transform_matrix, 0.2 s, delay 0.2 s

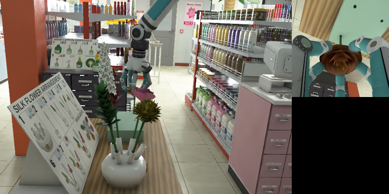R 672 -125 162, 7 -2 -100, 99 -11 7, 57, tips 0 -36 146, 34 -11 146, 22 30 146, -22 29 146, -37 -12 146. Base. Camera 279 984 467, 28 -92 -28, -95 -31 4
matrix: 0.112 0.991 0.070 0.672 0.994 -0.111 -0.015 -0.125 -0.008 0.072 -0.997 0.162; gripper: 0.057; thumb: 0.000 -0.036 0.146; index: 0.034 -0.011 0.146; middle: 0.022 0.030 0.146; ring: -0.022 0.029 0.146; little: -0.037 -0.012 0.146
base: 0.000 0.000 0.000

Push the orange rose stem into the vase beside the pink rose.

matrix: 0.108 0.991 0.078 0.669 0.994 -0.106 -0.027 -0.123 -0.018 0.080 -0.997 0.223; gripper: 0.042; thumb: 0.000 -0.023 0.141; index: 0.016 -0.006 0.138; middle: 0.010 0.014 0.139; ring: -0.011 0.015 0.140; little: -0.019 -0.005 0.139
